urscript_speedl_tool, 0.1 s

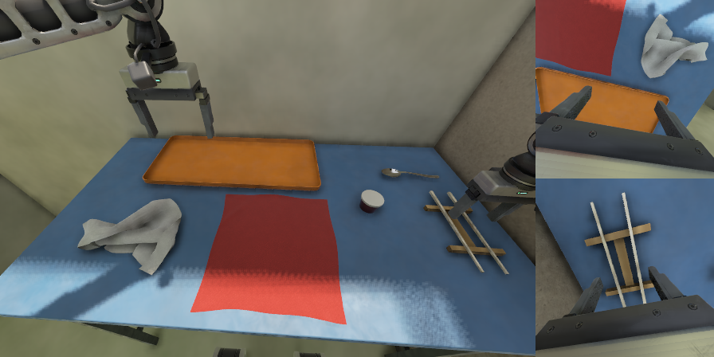R 499 406 281, 0 100 0, -100 0 8, 80. L -179 225 363, 0 100 0, -100 0 4, 110. Base. Camera 466, 0 71 70, 100 0 0

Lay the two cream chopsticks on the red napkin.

speedl(in_tool([0.000, 0.004, 0.054, 0.00, 0.00, 0.00]), a=5) # right
rq_move(70) # right
speedl(in_tool([0.000, 0.000, 0.000, 0.00, 0.00, 0.00]), a=5) # left
rq_move(0) # left
set_base([0.000, 0.000, 0.00])
